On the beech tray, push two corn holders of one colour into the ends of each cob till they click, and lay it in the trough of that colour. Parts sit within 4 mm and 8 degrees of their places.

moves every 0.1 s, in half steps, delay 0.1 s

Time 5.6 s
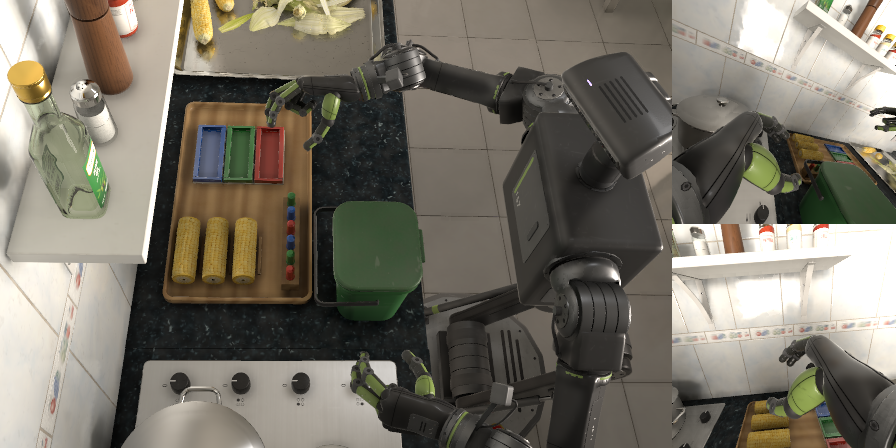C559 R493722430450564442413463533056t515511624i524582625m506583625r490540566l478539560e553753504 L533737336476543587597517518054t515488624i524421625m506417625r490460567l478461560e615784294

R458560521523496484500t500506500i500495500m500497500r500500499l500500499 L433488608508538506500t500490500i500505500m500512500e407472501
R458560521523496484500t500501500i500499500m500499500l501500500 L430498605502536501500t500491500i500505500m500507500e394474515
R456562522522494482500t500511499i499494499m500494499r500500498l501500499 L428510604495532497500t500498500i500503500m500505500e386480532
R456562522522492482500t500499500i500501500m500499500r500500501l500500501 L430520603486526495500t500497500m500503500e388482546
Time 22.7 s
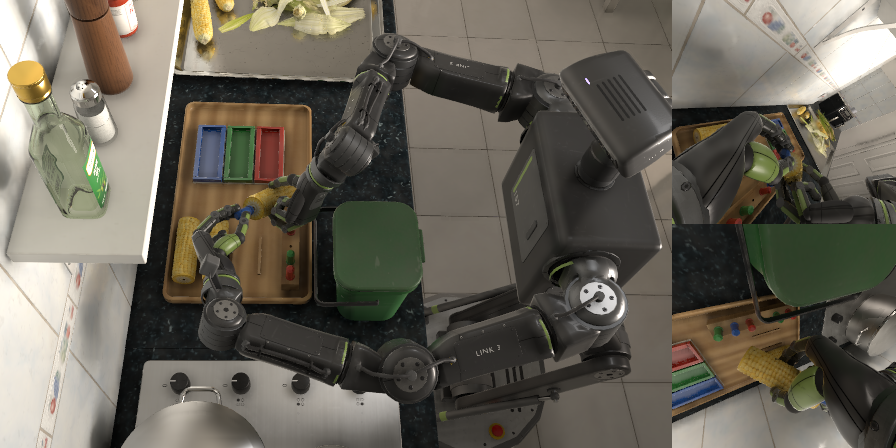C559 R488758419425551542513574433038t517525624i524579625m507579625r490543556l478542551e542728482 L472744399548513587586478455006t516464623i524445624m506441624r490457555l478458551e545744333

Lt500495499i500502500m500504499
Lt500501500i500499500m500499500
Rt499529490 Lt500503500i500497500m501497500
Lt500503500i500496500m500497500
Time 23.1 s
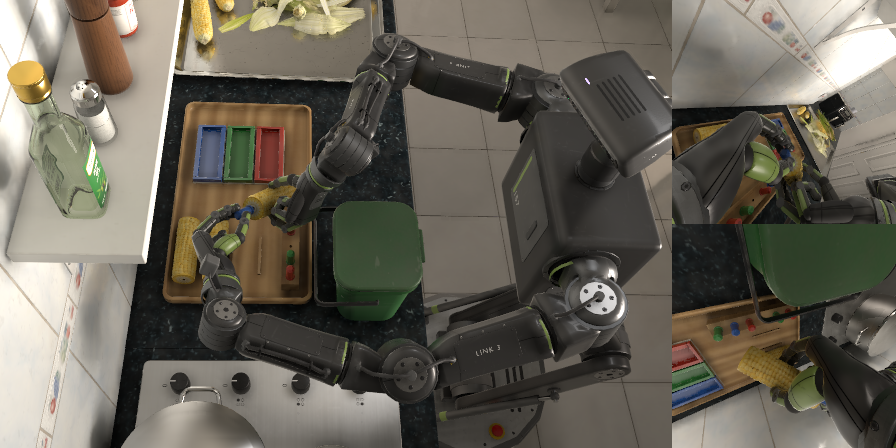C559 R488758419425551542513573433038t516525624i524579625m507579625r490543556l478542551e542728482 L472744399548513587586478455009t516466624i524444625m506439624r490457555l478458551e545744333

L505498503i500497500
Lt500501500m500499500
Li500496500r500501502l500501501
Rt504529490i499483497m499484496 L504496501498500501500t499502500i500495500r500502504l500502504
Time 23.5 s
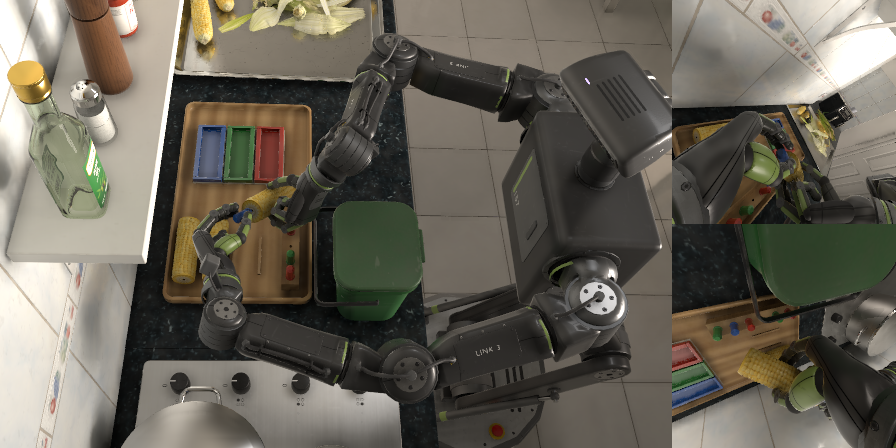C559 R488758419425551542513573433038t513525624i524578625m507579625r490543556l478542551e542728482 L473744399549513586586477455014t516468623i524441625m506437624r490457555l478458551e545744333

L505496503489502507500t499502501m500499501r500504505l501503504
L507498504479502514500t499502501r500502506l501501505
L508496508473504515500t500502501i500499501m500499501e497464505
L508496508473504515500t500499500i500499500r500500505l500500505e494462508
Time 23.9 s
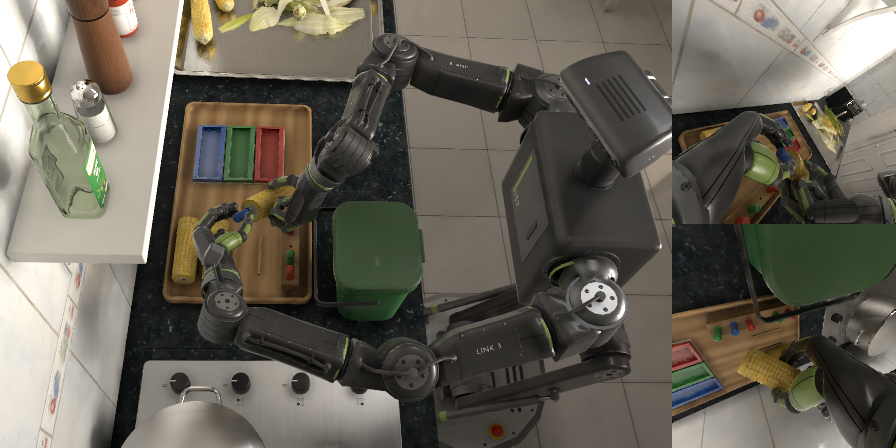C559 R488758419425551542513573433038t514525624i524578625m506579625r490543556l478542551e542728482 L473744399548525584587478456019t515470624i524436625m506436625r490460562l479461556e544742333

L508496506473504515500t500495499i499501500m500502499r500500503l500500502
L508496506475504515500t500499500i500501500m500501500l500500502
L505496505484502508500r500500501
hold
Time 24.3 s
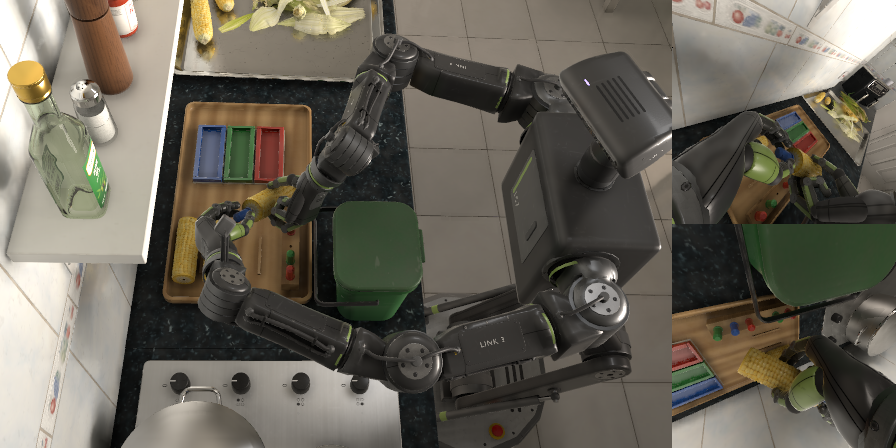C559 R488758419425551542513573433038t514525624i524578625m506579625r490543556l478542551e542728482 L474745400547545576588479457016t515468624i524437625m506437625r490460565l478461559e544735333

hold
Rt505529490 Lt500496500i500505500m500505500
R504496501
Lt500495500i500505500m500505500
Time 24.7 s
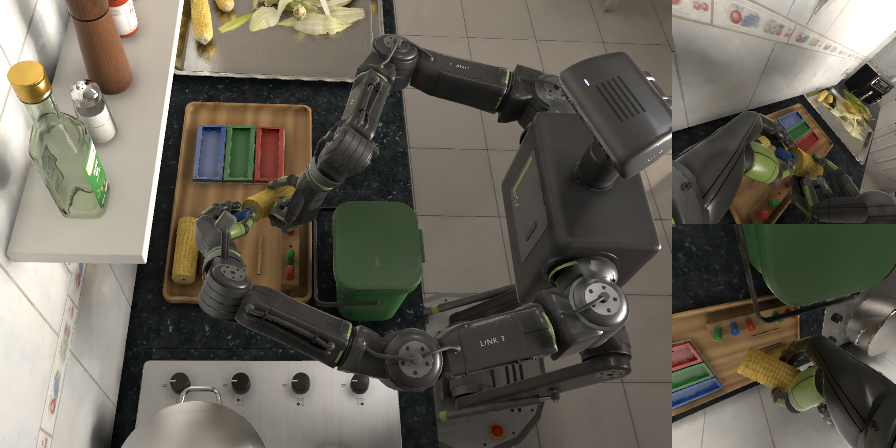C559 R488758419425551542513573433038t514525624i524578625m506579625r490543556l478542551e542728481 L473745400547546575588478458016t515469624i524438625m506437625r490460566l478460559e544734333

Lt500501500i500506500m500500499
Lt500501500i500505500
Li500506500
Lt500494498i499502499m500503499
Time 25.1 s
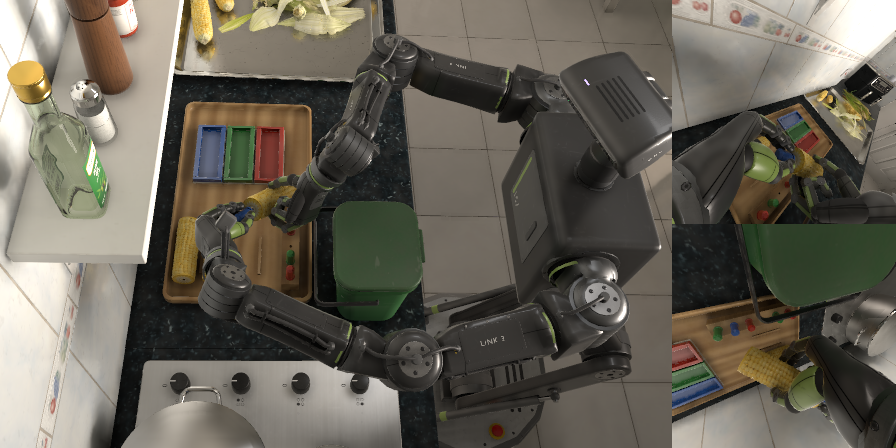C559 R488758419425551542513573433038t515525624i524578625m506579625r490543556l478542551e542728482 L474745400547546575588478458011t515468625i524445626m506439625r490460566l478460559e544734333

Lt502482494i498506497m499508497r500499498l501500498
Lt503472489i497510494m499513494r500500497
Lt503472488i497512494m499515493l501500497
L505498503t502475489i498510496m500516493r500500497
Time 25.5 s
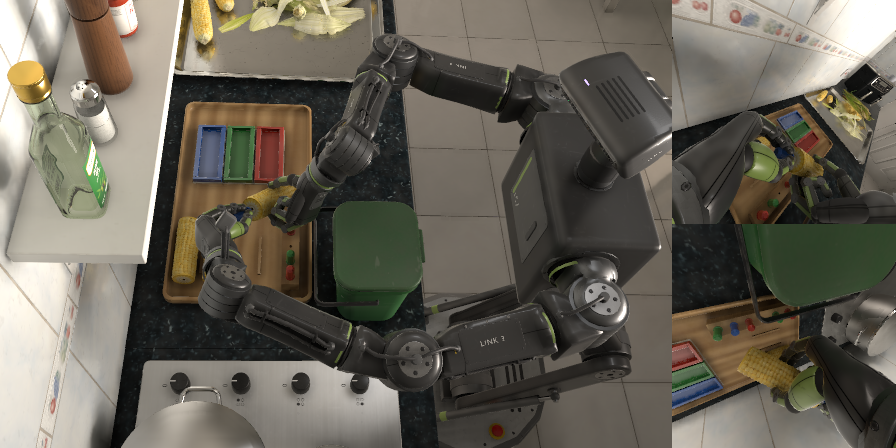C559 R488758419425551542513573433038t515525624i524578625m506579625r490543556l478542551e542728482 L474745400547546575588478458004t516463623i523449624m506439625r490460564l479460558e544734333

L508504508i498507497m500517492r500500497l500500498
L512510515500502500500m499518491r500500497l500500498
L514516521499504498500i498506497r500500497l500500498
R502494499499498502500 L517522527501506496500
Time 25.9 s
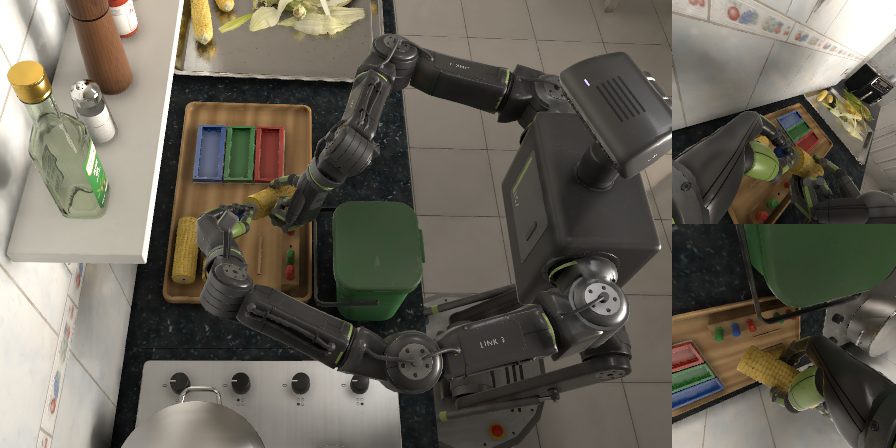C559 R488758419425551542513574434038t517525624i524578625m507578625r490543556l478542551e542728482 L474746401547546575588479458001t516462623i522452623m507438625r490460561l479460555e544735333

R499490498 L520526530r500499497l500499498
Rt499529489m499484495 L525526531
Rt500530489 L524522527499504496500t502475489i498508496m500515494l500499498
L518518520
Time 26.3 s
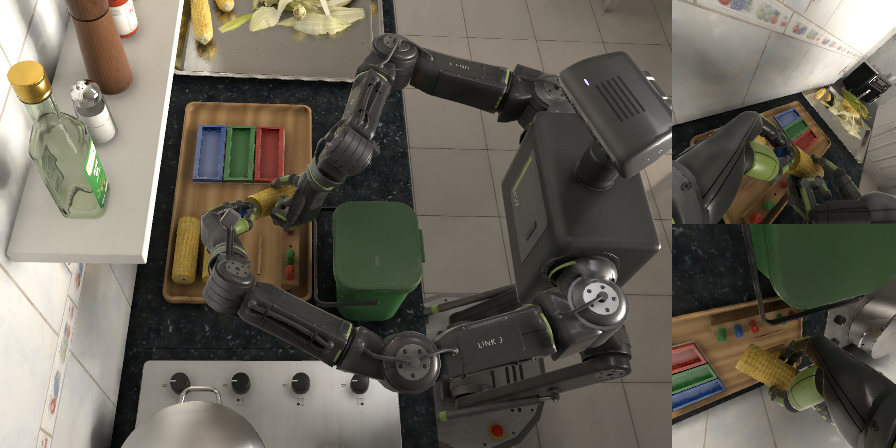C559 R489759420425552542514574434038t519526624i526579625m508579625r490543556l478542551e543728482 L475749405549544575587478457001t517461623i522451623m505439624r491459558l479459553e544737333

L518516520r499499499l500499498
L517512518
L512502507498502501500
L507492496499500502500r500498499
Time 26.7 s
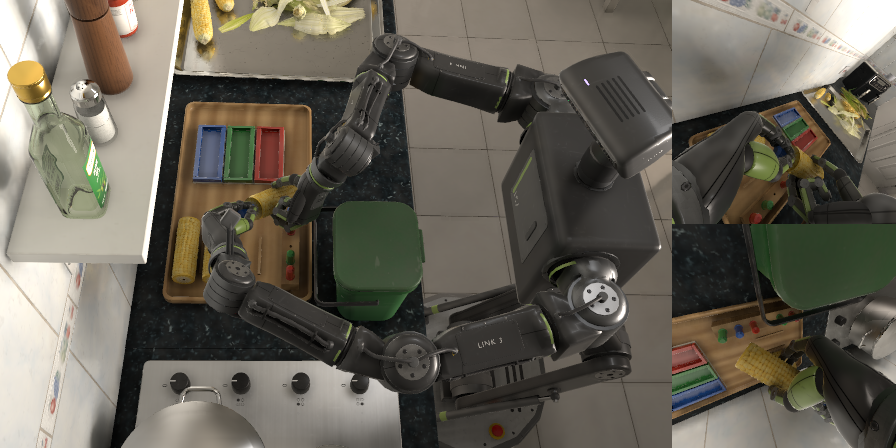C559 R489759420426552542514574435038t520526624i526579625m508579625r490543556l478542551e543728482 L475749405549544575587477457001t517461623i522451623m505439625r490459557l478458551e544737333

L503484489499500502500
L500482485499500502500
L500486492
hold
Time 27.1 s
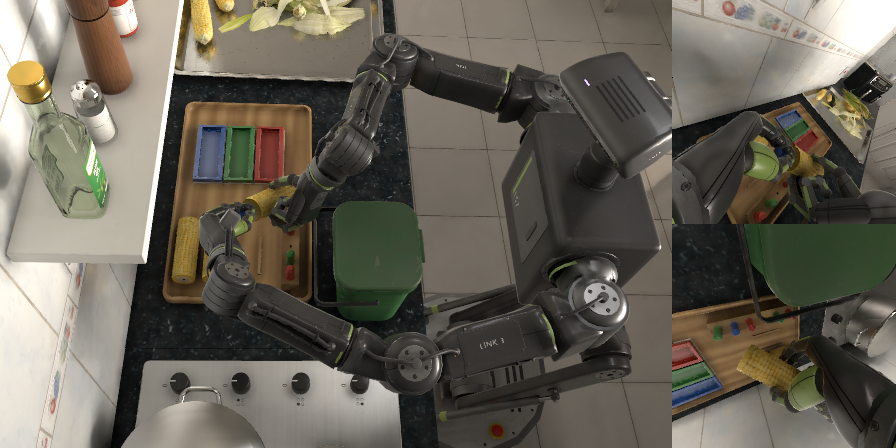C559 R488758419424551541513574434038t517526624i525579625m507580625r490543556l478542551e542728482 L475746402548546575588479457001t516461623i522451623m505439625r490457556l478458551e544736332

hold
Rt504529489 L504496499
Lt502481492i499507497m501513495
L504498501t500493498i500502499m500504499
L505500503t500501500i500499500m500499500
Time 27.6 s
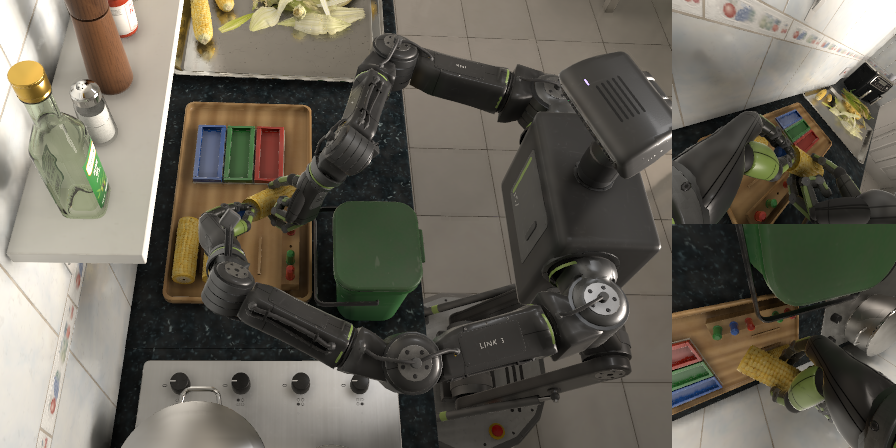C559 R488757419424551541513573433038t517526624i524579625m507580625r490543556l478542551e542728482 L475746402548546575588479457001t517461623i522450624m505438625r490457556l478458551e544735332

L505500503t500503500i500497500m499497500
Lt500505500i500495500m500495500
Lt499511501i501487501m501491500r500502504l500501504
Li501484501m501491499l500501503
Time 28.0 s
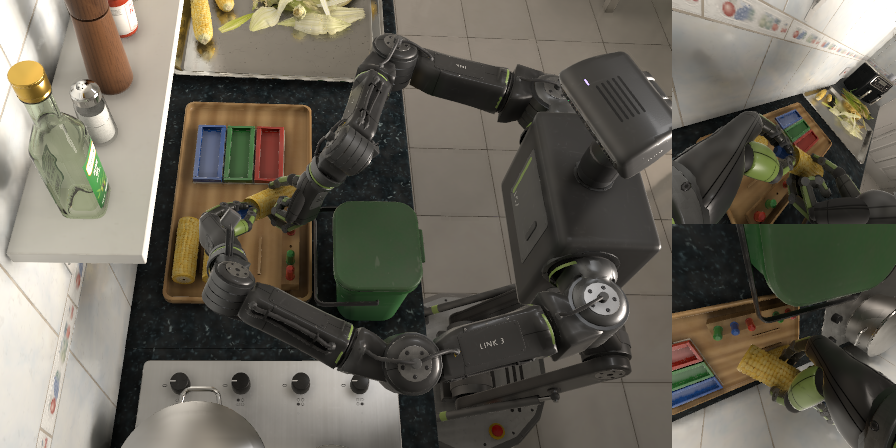C559 R488758419424551541513574434038t517526624i525579625m507580625r490543556l478542551e542728482 L475746402548546575588479457010t516465623i522447624m504434626r490457556l478458551e544736332

Li501482501m502493499r500502507l501502506
Li501491501m501501500r500500504l500501503
Li500499501m501506501r500500504
Li500503501r500500502l500500502
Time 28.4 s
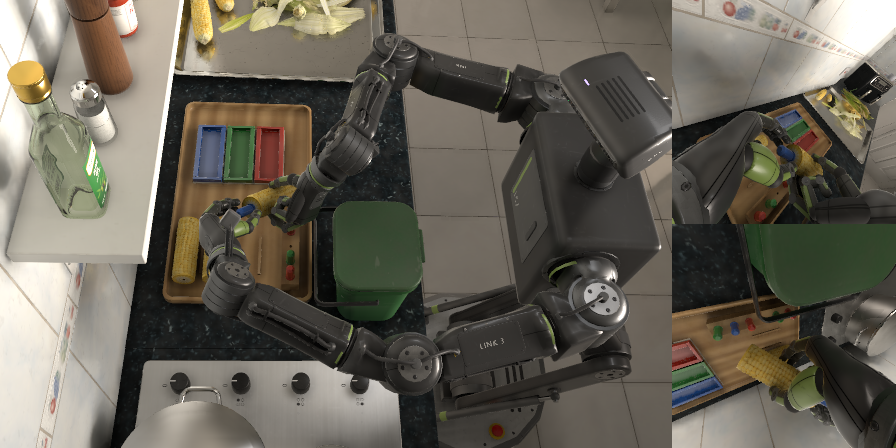C559 R488758419424551541513573433038t518526624i524579625m507579625r490543556l478542551e543728482 L475746402548546575588479457030t515473624i524429625m506427625r490459563l478460556e544736332

L504498501i500503500m500504500r500500502
Li500502500r500500502
Ll501500502
Lr500501501
L498492492
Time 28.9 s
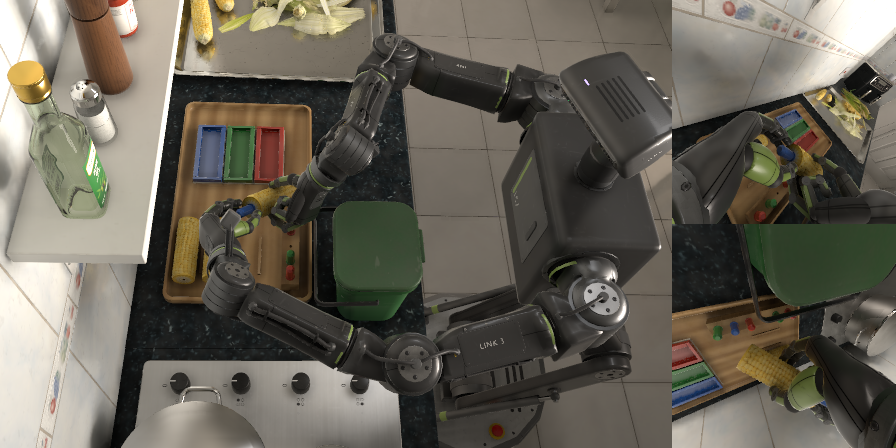C559 R488758419424551541513573433038t518526624i524579625m507579625r490543556l478542551e543728482 L475746402548546575588479457026t515474624i523433626m506433626r490459566l479461559e544736332

L486482479
R504494509498502499500 L488482478497502505500
R507490525495508497500 L502498491491506513500
R507484544493514496500t503530489m499484496 L521522515486508518500
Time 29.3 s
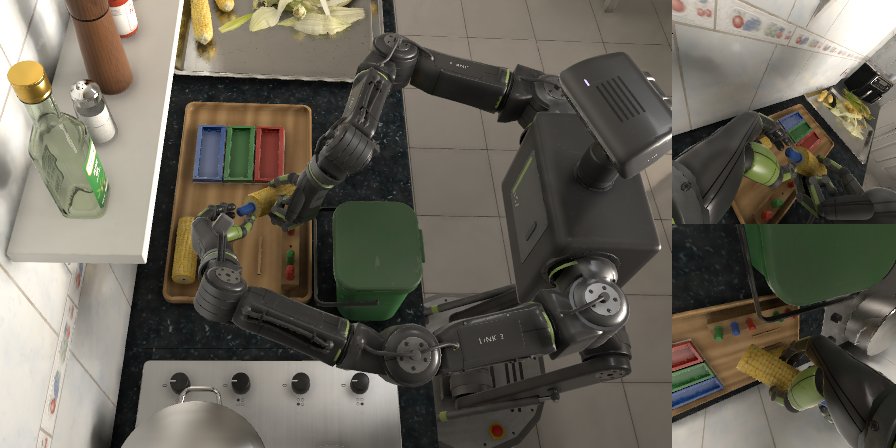C559 R488757420425552542513573432038t518526624i524579625m507579625r490543556l478542551e543728482 L472744398547548574588480457026t515474624i523433626m506433626r490460566l479460559e543733335

R509478558490516494500 L540544541483512523500e507516471
R510474572489520490500 L555558560482514525500e511520470
R512472584487524489500e520490555 L558560565482514525500e507516480
R510470586487526489500 L558562565480512526500
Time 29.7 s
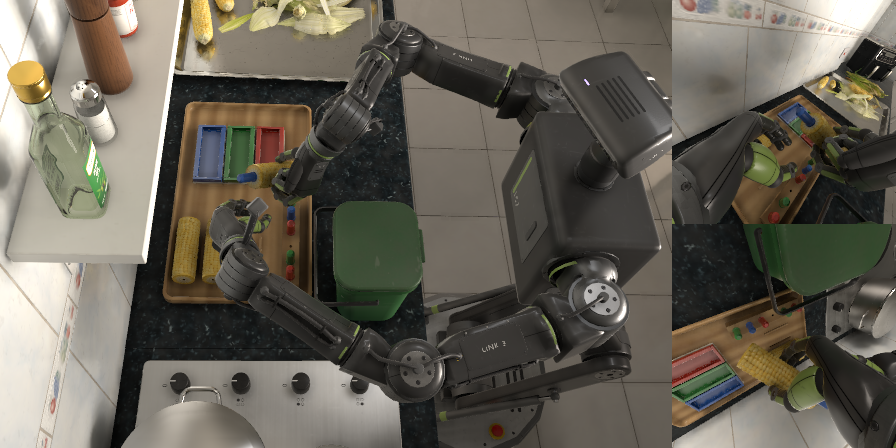C559 R490753434434559547507567426038t520526624i524579625m506579625r490543556l478542551e545727491 L480755407544565562586489451026t515474624i523433626m506433626r490460566l479460559e545736330

R512470584487526489500 L556558564480512526500
R511474576487522491500 L553556559483512523500
R509478566490520492500 L547550552487512520500
R506482546492514494500 L540540541488510518500
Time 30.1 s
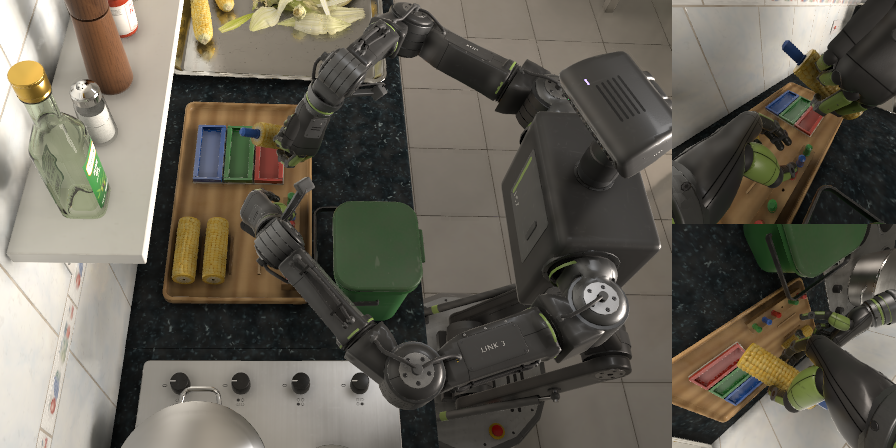C559 R492748451448568551498559419038t520526624i524579625m506579625r490543556l478542551e550726503 L491769420536579549583497444026t515474624i523433626m506433626r490460566l479460559e546738328

R503490520 L531532531489508515500
Rt500530489m500485496 L522520519492504510500
L510506508497502505500
R503496497 L504498501
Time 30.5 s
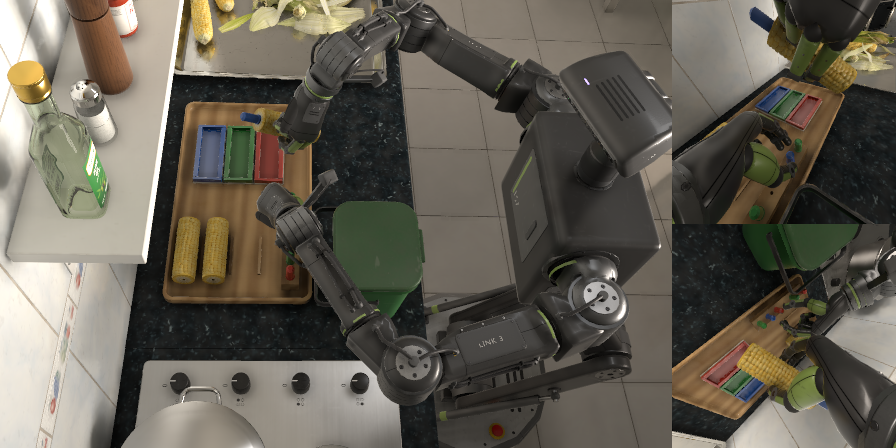C559 R492747456452571551496557418038t520526624i524579625m506579625r490543556l478542551e552726506 L496775426531586542580500440026t515474624i523433626m506433626r490460566l479460559e545738330

hold
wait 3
R503496495 L501498496
hold
hold
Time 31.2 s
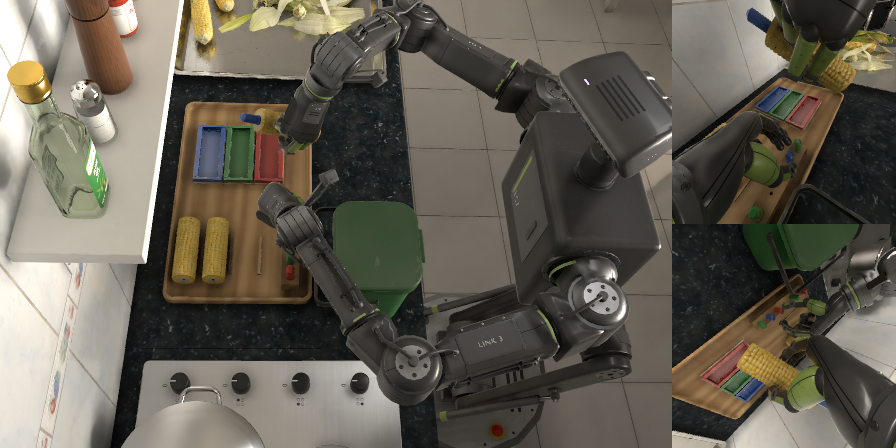C559 R493747455451571552496557418038t519526624i524579625m507579625r490543556l478542551e552726506 L496775426531586541580500440026t515474624i523433626m506433626r490460566l479460559e545738330

hold
R501500496492514494500 L498516515
R497504490487528489500 L493536529e490516534
R493506489484532486500 L496548524e493524529
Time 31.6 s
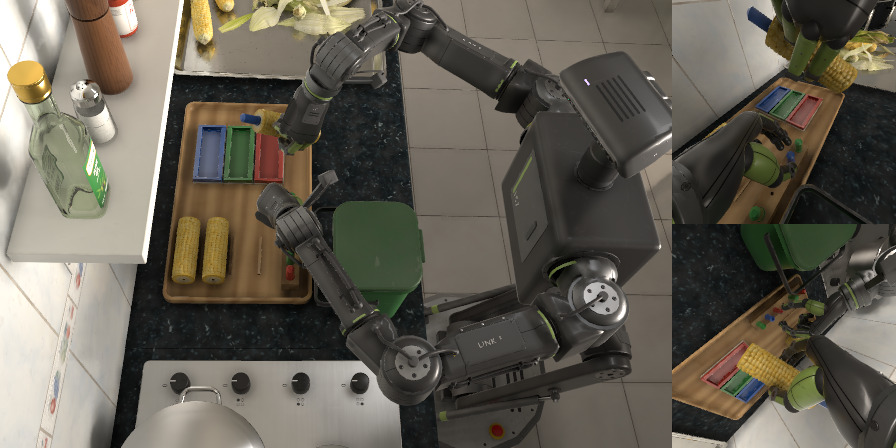C559 R493747455455572552494556417038t519526624i524579625m507579625r490543556l478542551e552726505 L495777427531586541580500440026t515474624i523433626m506433626r490460566l479460559e545739331

R493506489482532486500 L499544511t500495500i500506500m500505500e498524515
R495504489482532488500 L502534501e500518506
R499504488482532488500t499530489 L504524499t500495500i500506500m500505500
R497502488482532488500 L504510499t499495500i500506500m500506500
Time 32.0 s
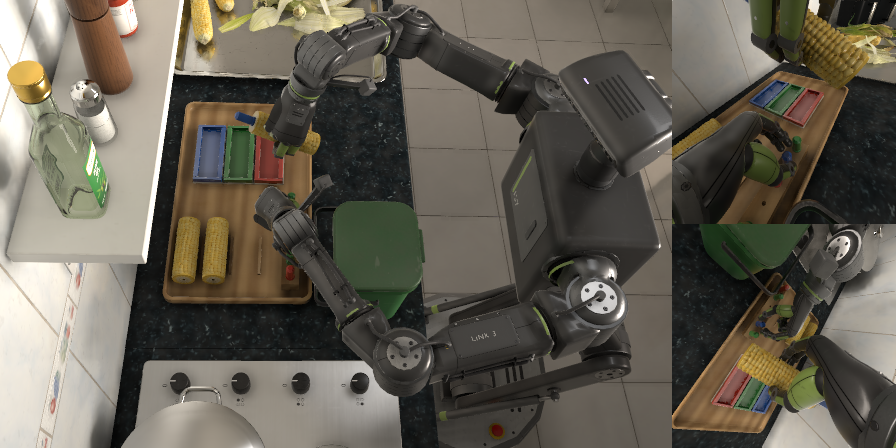C559 R491750453476583551479546414038t519526624i524579625m507579625r490543556l478542551e549726501 L494787430531586541580500440019t516470625i524437626m506436626r490460566l479460559e544743335

R496504491482530488500 L504502499t499496500i500506500m500506500
R496506491484530488500 Lt500495500i500506500m500506500
R496506491484532488500 Lt500500499i500507499m500500499
R496506491482532486500 Lt501489497i499505498m500505497r500500499l500500499
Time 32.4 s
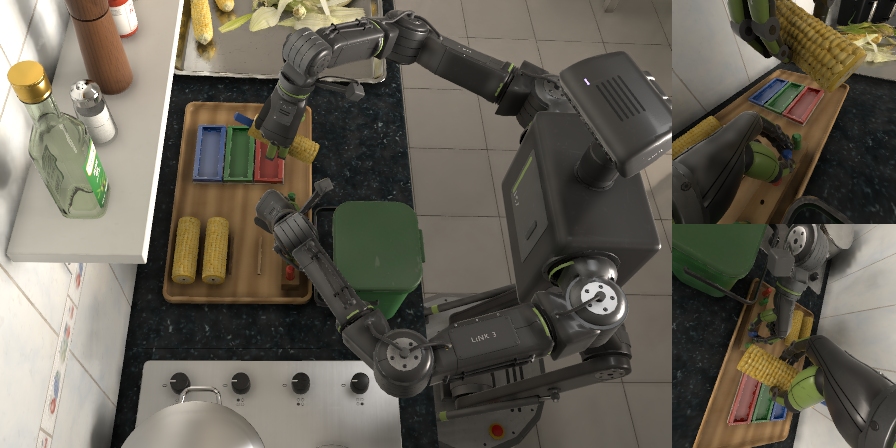C559 R491752451495590543463538415038t518526624i524579625m507579625r490543556l478542551e548728499 L494788430531586541580500440011t515468625i524443626m506441626r490460566l479460559e544744335

R496506491482530486500 Lt502479493i498508496m499509495r500500497l500500497
R496506493482530488500 Lt502478493
R496506493482532488500e499506498 L502494499t502481493r500500497
R496506493482532488500e500504500 L502478499i498508497m500510496r500500497l501499498
